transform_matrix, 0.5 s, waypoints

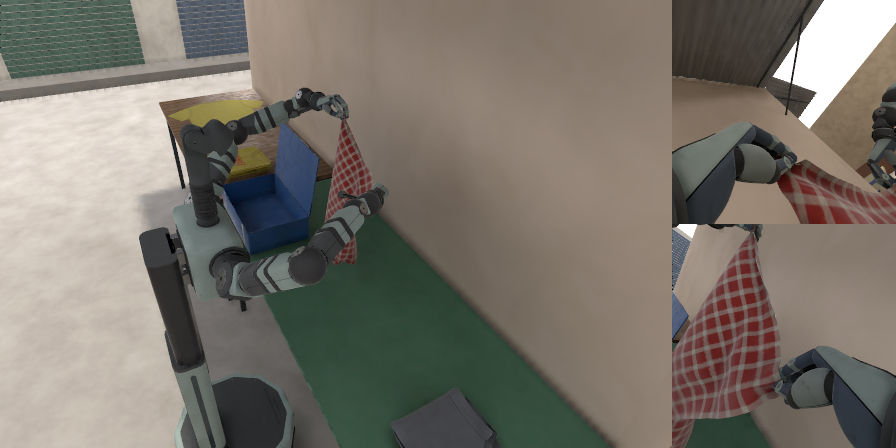R 557 -124 552, 18 54 -82, 82 38 42, 0, tips 14 43 101, 20 46 105, 3 45 104, -10 41 102. L 557 101 746, 24 -81 -53, -18 50 -85, 0, tips 11 -44 101, 18 -45 105, 2 -47 105, -11 -41 102. Base. Camera -94 -1123 1330, 37 71 -59, 89 -45 2
right matrix: -0.538 0.824 0.176 0.557 0.752 0.376 0.541 -0.124 0.380 0.424 -0.822 0.552; gripper: 0.000; thumb: 0.014 0.043 0.101; index: 0.020 0.046 0.105; middle: 0.003 0.045 0.104; ring: -0.010 0.041 0.102
left matrix: -0.954 -0.176 0.243 0.557 -0.299 0.502 -0.812 0.101 0.021 -0.847 -0.531 0.746; gripper: 0.000; thumb: 0.011 -0.044 0.101; index: 0.018 -0.045 0.105; middle: 0.002 -0.047 0.105; ring: -0.011 -0.041 0.102
base: 0.000 0.000 0.000

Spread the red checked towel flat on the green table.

right matrix: -0.492 0.782 0.383 0.585 0.833 0.295 0.468 -0.138 0.253 0.549 -0.796 0.584; thumb: 0.016 0.061 0.091; index: 0.016 0.031 0.098; middle: 0.003 0.039 0.101
left matrix: -0.877 -0.274 0.394 0.589 -0.479 0.469 -0.742 0.118 0.019 -0.840 -0.543 0.736; thumb: 0.016 -0.062 0.091; index: 0.017 -0.029 0.097; middle: 0.004 -0.040 0.101
